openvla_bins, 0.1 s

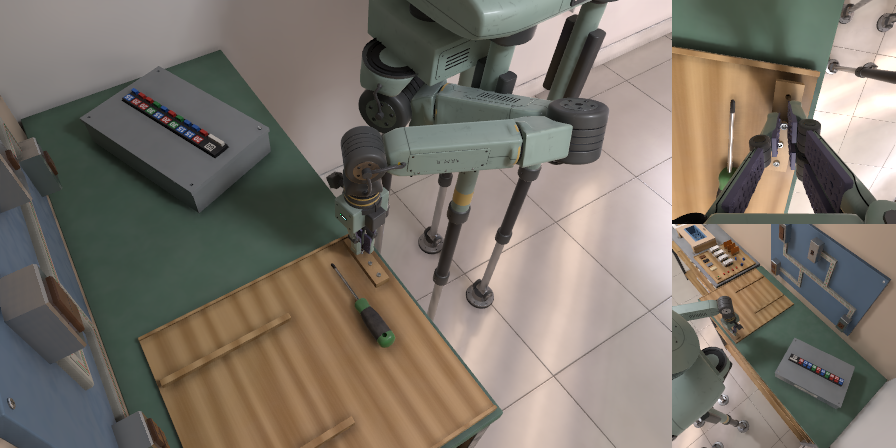R 47 38 1065, 1 60 80, 77 -52 38, 7. Base. Camera 923, -1 -60 -80

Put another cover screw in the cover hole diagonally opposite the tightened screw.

128 125 125 128 128 128 1 128 128 128
